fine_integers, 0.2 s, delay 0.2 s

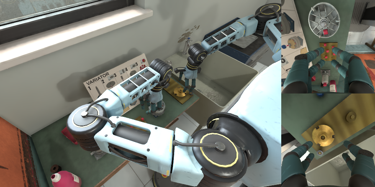R 394 -164 71, 0 0 -100, 85 -52 0, 76, tips 18 -46 131, 19 46 131, -19 46 131, -19 -46 131. L 368 137 120, 0 18 -98, -100 -3 -1, 18, tips 19 17 131, 19 -17 131, -19 -16 131, -19 16 131. Base. Camera 99 391 684, 50 -38 -78, -59 -80 1
39364,-16384,7058,27400,15331,63,7593,1823,-4587,13098,1857,4625,13141,-1857,4619,13138,-1857,-4639,13122,36783,13745,12000,-21535,20937,1907,1809,1896,1724,13093,1857,-1704,13149,-1857,-1588,13065,-1857,1585,13072,0,0,0

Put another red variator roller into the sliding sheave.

39350,-16315,7079,27391,15326,58,7642,1823,-4599,13095,1857,4663,13138,-1857,4653,13135,-1857,-4675,13120,33846,22662,7832,-20365,21704,2089,1790,1901,1718,13096,1857,-1688,13153,-1857,-1728,13091,-1857,1662,13121,2,4,0
